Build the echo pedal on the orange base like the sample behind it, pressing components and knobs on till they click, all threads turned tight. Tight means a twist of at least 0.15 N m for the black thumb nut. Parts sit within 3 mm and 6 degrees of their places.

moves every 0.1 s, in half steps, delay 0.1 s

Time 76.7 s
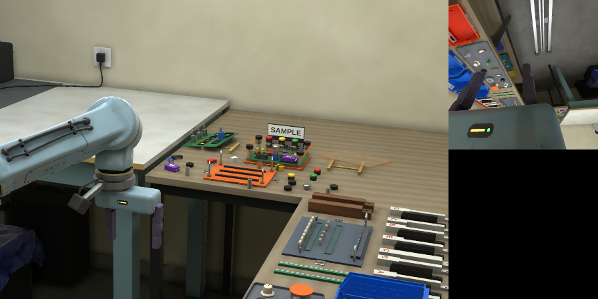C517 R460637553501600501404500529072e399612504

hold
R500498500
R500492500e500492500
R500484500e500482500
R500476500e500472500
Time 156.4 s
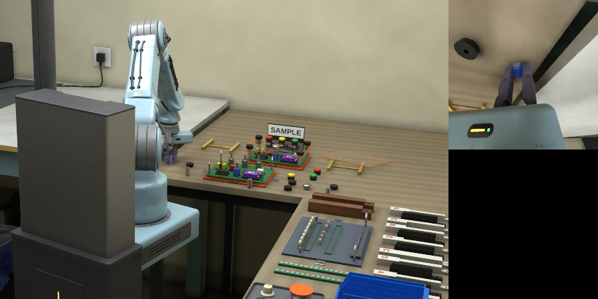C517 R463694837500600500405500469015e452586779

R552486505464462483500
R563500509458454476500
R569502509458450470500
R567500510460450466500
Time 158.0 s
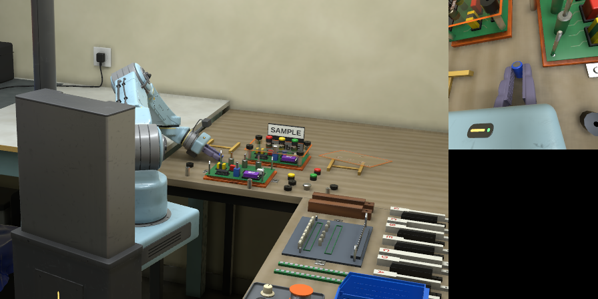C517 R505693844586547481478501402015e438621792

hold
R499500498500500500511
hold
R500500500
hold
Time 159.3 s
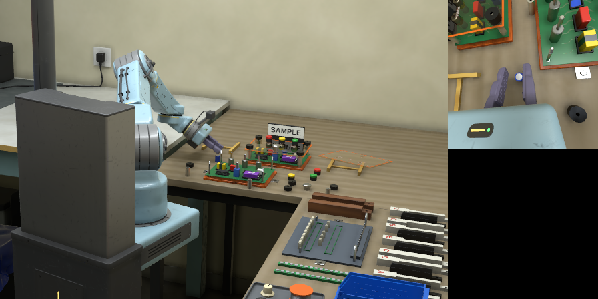C517 R505686843579559483478502402026e442609789

R498494501511500552500
R498494501511500552500
R498494501511500552500
R498492501511500552500
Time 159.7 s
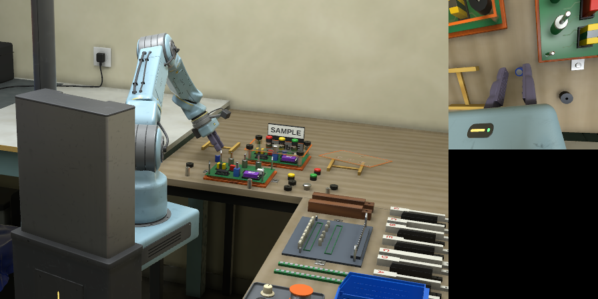C517 R505685843551586489478501402026e460595784

R496492501511500552500
R496492501512500553500
R496498501510500545500
R498514501506500529500
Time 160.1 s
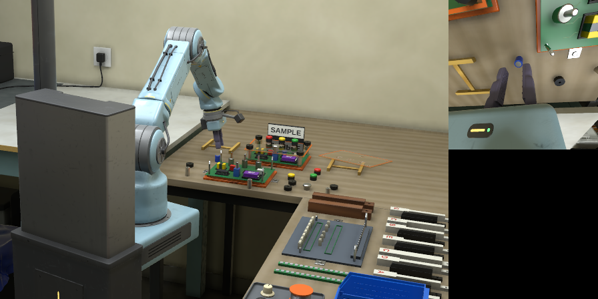C517 R504683844515599497478501402026e479589778

R497522500503502516500
hold
R502502499500500503500
hold
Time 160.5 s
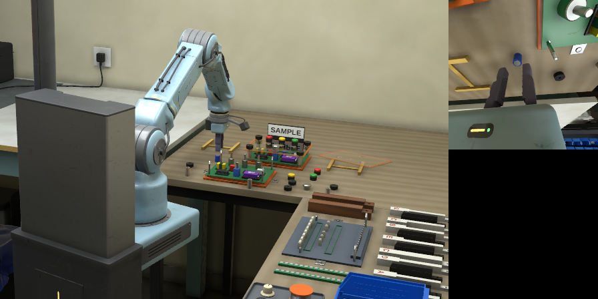C517 R504685844500600501477501403026e487591776

hold
hold
R497516503e491508508
R494532505
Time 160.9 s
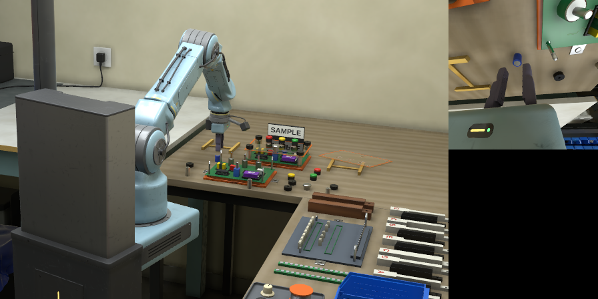C517 R504686844500600501478501403026e488591776

R493538504
R498534501
R500522503
R501510504
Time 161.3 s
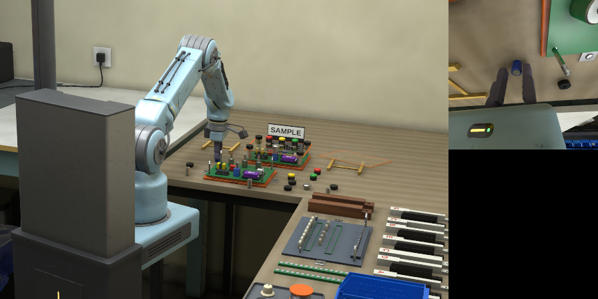C517 R503693844500600500478500403026e487595779

R500502503
hold
R500500500
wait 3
R500500500500500500474
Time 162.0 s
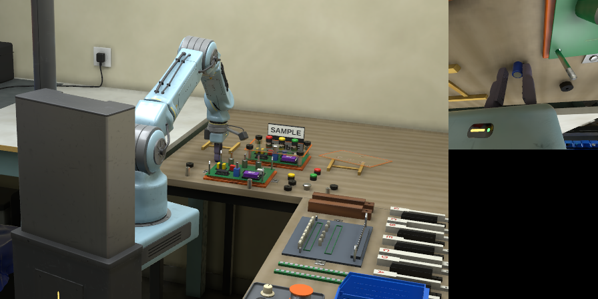C517 R503694845500600501478501403026e487596779

hold
hold
hold
hold
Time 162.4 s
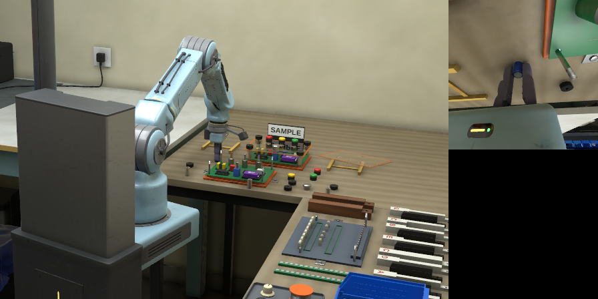C517 R503694845500600501478501403016e487596779

hold
R500484500
R500458500
R506436489
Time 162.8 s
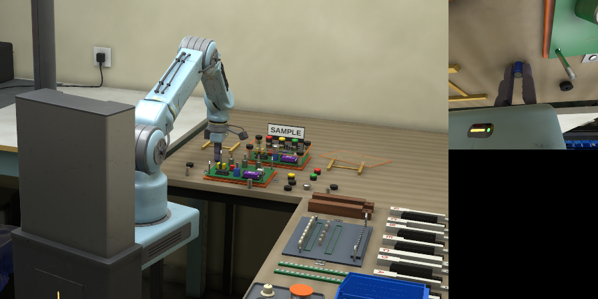C517 R503693845500600501478500403015e487595779

R519428473
R535438451500504500500
R548460427
R556478412498504501500
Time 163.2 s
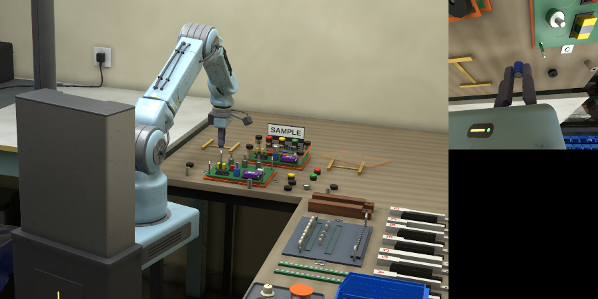C517 R507679839500600501477501403015e488584772

R559484412498506501500
R556488415500506500500
R553494417500506500500
R546514428
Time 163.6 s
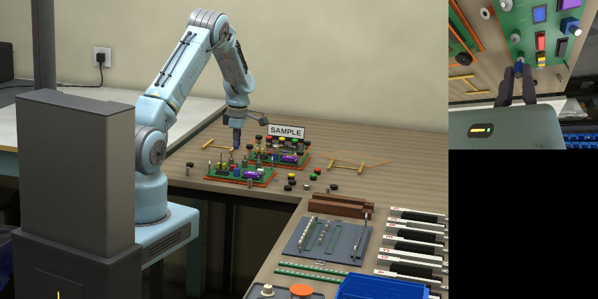C517 R519675820500600501473501404015e495574759

R532542451500502500500
R517558474
R508558491
R502544496
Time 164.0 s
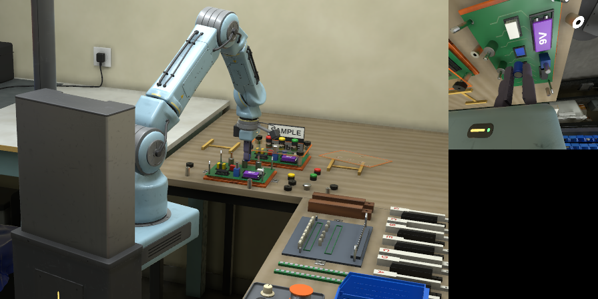C517 R527682809500600501471501404015e501574755

R500520500
hold
hold
hold
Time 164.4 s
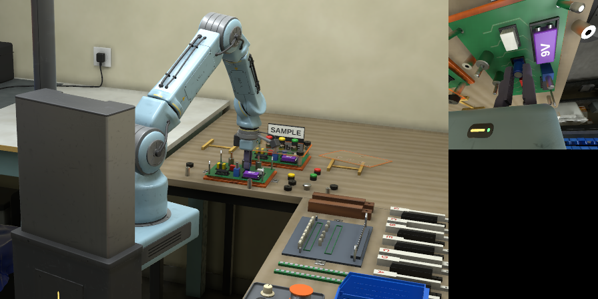C517 R527688808500600501471501404015e502577757

hold
R500504500
R500506500500502500500
R498508501
R498508501
R500508500
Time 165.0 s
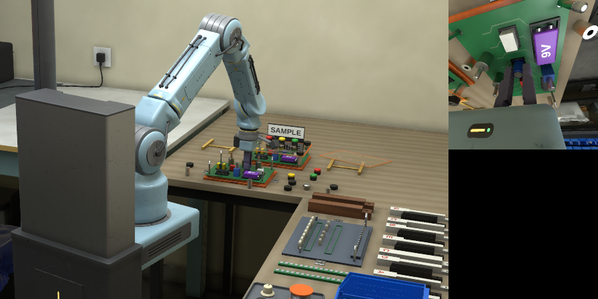C517 R527689808500600501470501405015e502577758

hold
R502508499
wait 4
R502504499
hold
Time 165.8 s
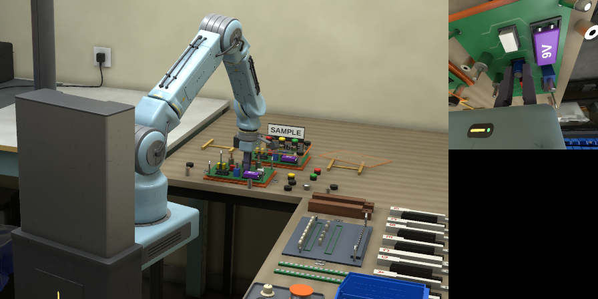C517 R527689808500600501470501405015e503578758

R503502497
hold
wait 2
R500502500
R500506500
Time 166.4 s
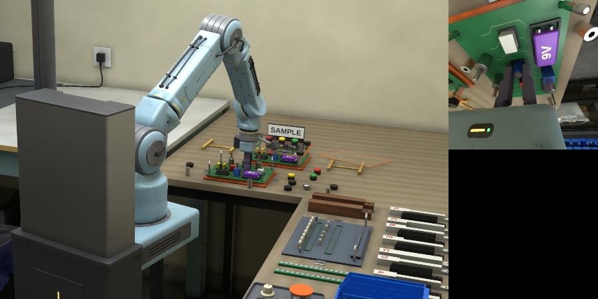C517 R527689808500600501470501405015e503578758

hold
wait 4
R500512500
R499520498
R499528498
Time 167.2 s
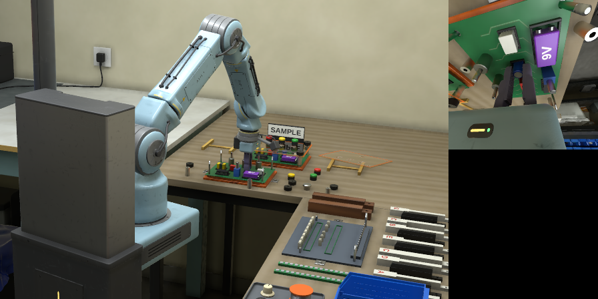C517 R527690808500600501470501405015e503578758

R499536498
hold
hold
R500524497
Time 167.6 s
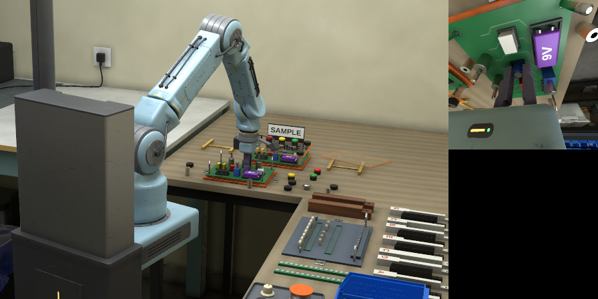C517 R527690808501600502470503405015e503578758

R500514497
R500504497
R500496497
R500494497
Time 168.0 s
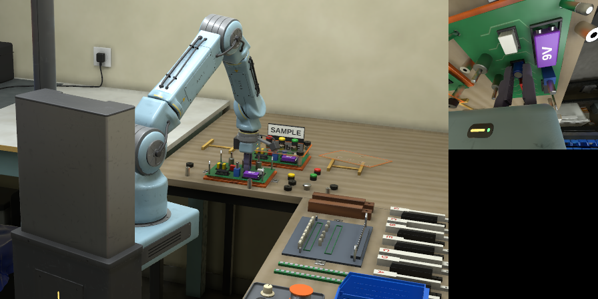C517 R527690808500600501470501405015e503578758

hold
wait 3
R499500498
hold
hold
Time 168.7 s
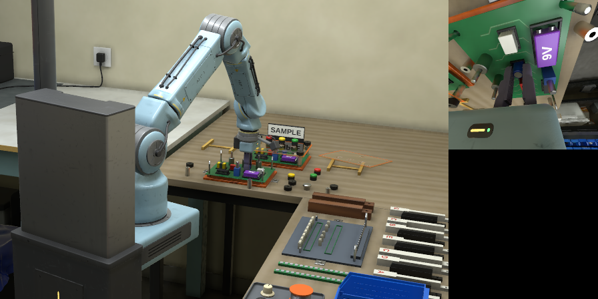C517 R527690808500600501470501405015e503578758

hold
R500500497498500501510
R500500497498500501509
hold
hold
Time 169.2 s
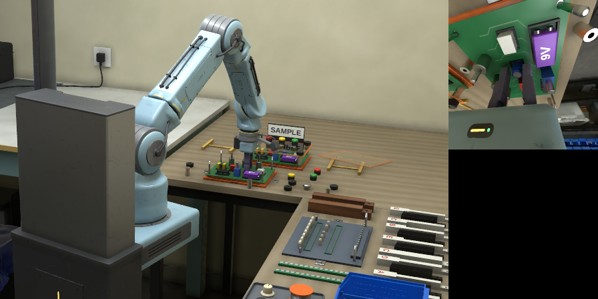C517 R527690808500600501470501405024e503578758

hold
R497500497e491498502
R498486494500502500500
R499462496500506500500
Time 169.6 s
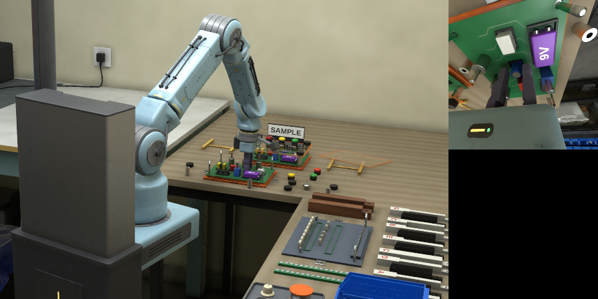C517 R527689807500600500470500405024e502578758

R501458486500528500500
R501476470500562500500
R500492460500586500500
R500498457499594498500
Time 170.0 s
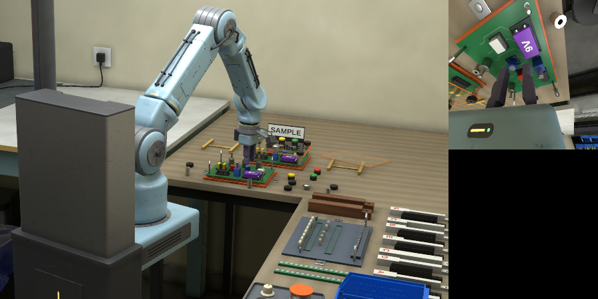C517 R527683803500600501441501419024e498572755

R499500456499594498500
R499500456500594500500
R500498457500592500500
R500500457500592500500e468490506
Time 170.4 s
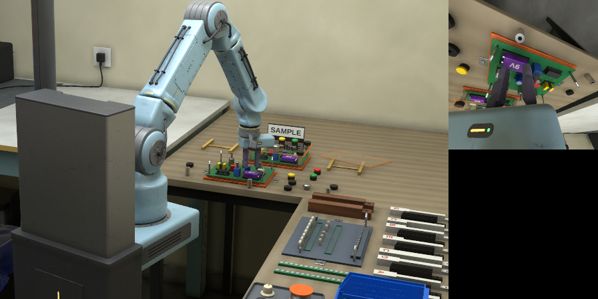C517 R527682793500600501402500478024e493568754

R500508466499578498500e475496511
R500520476499550498500e493506514
R501522486500526500500
hold
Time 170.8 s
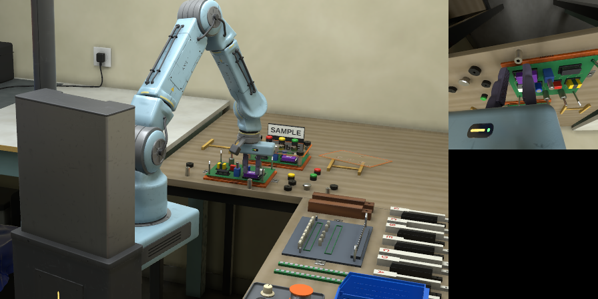C517 R527685787501600501404501527024e489567756

hold
hold
hold
hold
R498516501
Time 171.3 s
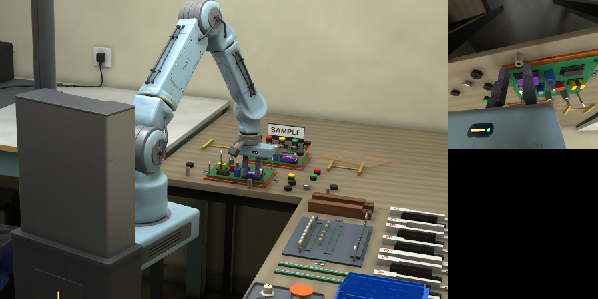C517 R526686786501600501404500529024e489568757

R500532503
R500536503
R500530500
R502520499
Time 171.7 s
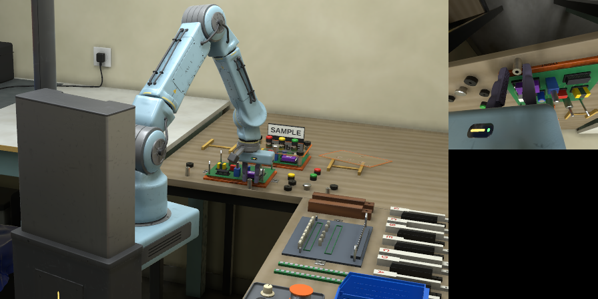C517 R526692787500600501404500529024e491571759

R504510499
hold
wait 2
R500500500500500500476
hold
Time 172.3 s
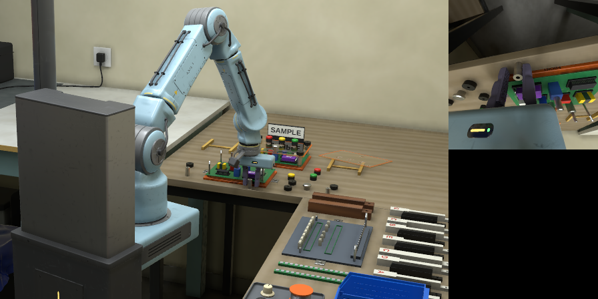C517 R527694787500600501404500529024e493573760

hold
hold
hold
hold
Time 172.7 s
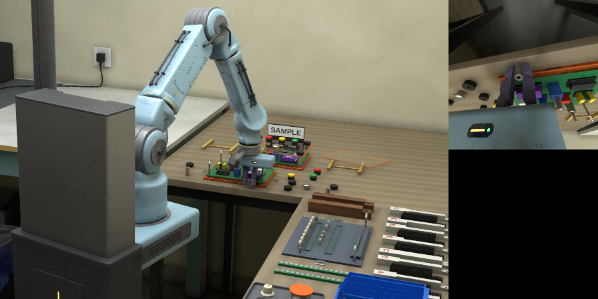C517 R527694787500600501404500529013e493573760

hold
hold
R500486500
R500460500500498500500
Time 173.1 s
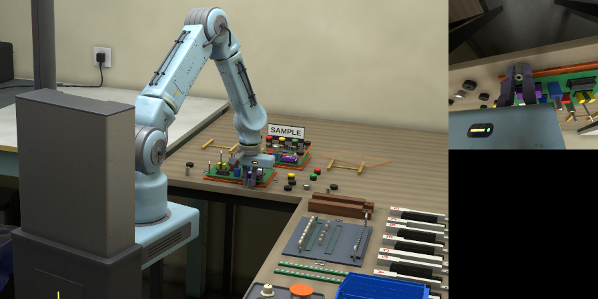C517 R527694787500600501404500529012e493573760

R508436503500486500500
R525422510500464500500
R541426517498444501500
R548438522498432501500
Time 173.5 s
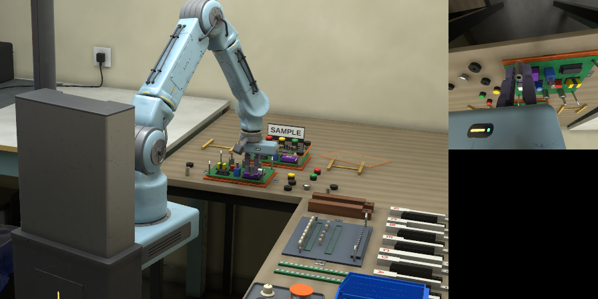C517 R529682787501600501401501516012e490566754

R538474517500444500500
R521514509500470500500
R504532502500492500500
hold
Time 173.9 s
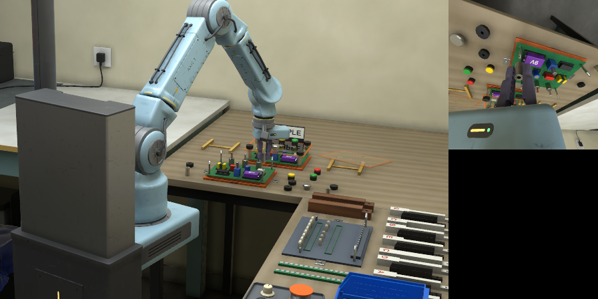C517 R537675791500600500402500478012e495566751

hold
R500500500
hold
hold
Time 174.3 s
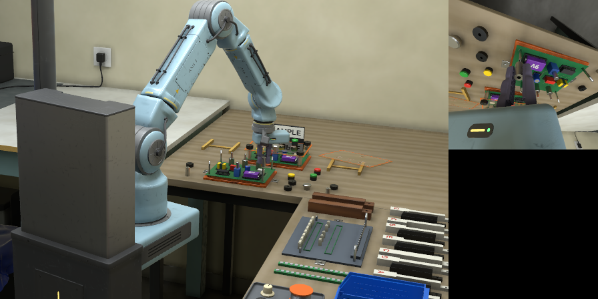C517 R537678791500600500403500478012e496567751

hold
R500504503
R500508503501500502500
R500510503
R500510500
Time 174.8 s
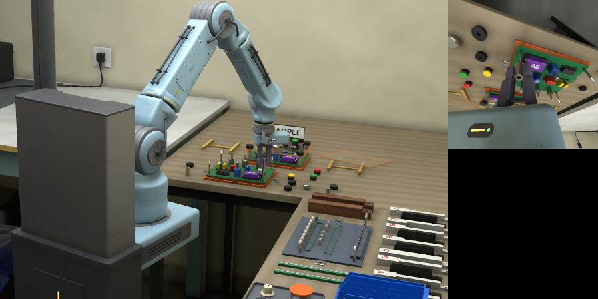C517 R537679791500600501403500478012e497568752

R500508500
R500508500
hold
hold
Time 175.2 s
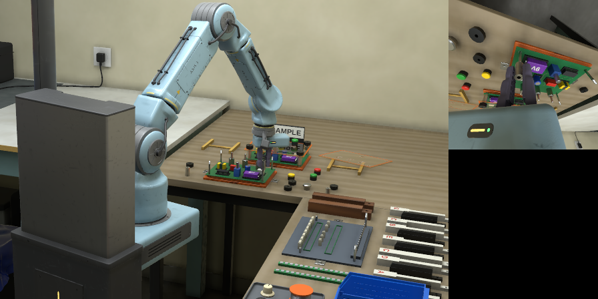C517 R537680791500600501402500478012e498569752

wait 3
R500504500
R500508500
R500512500
R500510500
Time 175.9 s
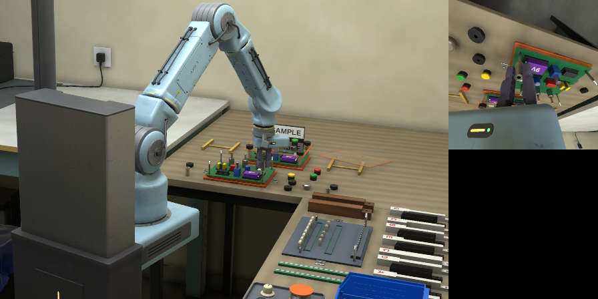C517 R537681791500600501402500478012e498569753

R500508500
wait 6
R499506498
R499504498500500500500
R500502497
hold
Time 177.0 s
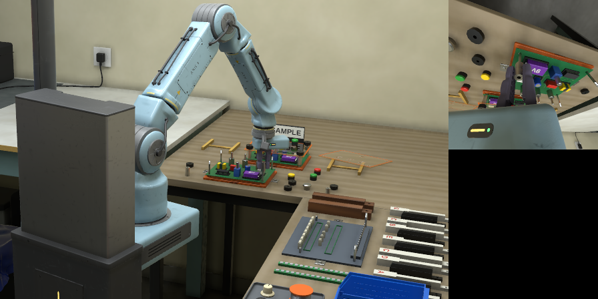C517 R537682791500600501402500478012e498569753

hold
hold
R500502500
R500506500
hold
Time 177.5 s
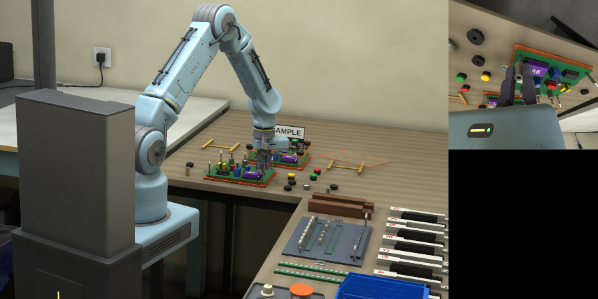C517 R537682791500600501402500478012e498569753

hold
hold
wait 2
R500518500
R500536500e507522518
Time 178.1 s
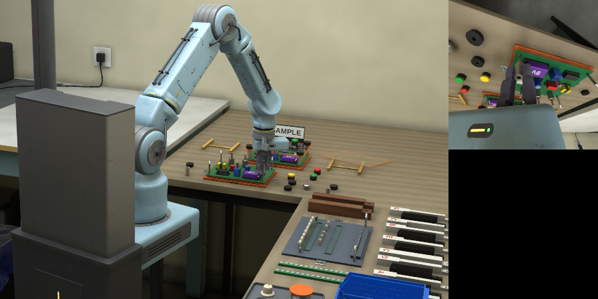C517 R537683791500600501402500478012e499570753

R500536500
R500524500
hold
hold
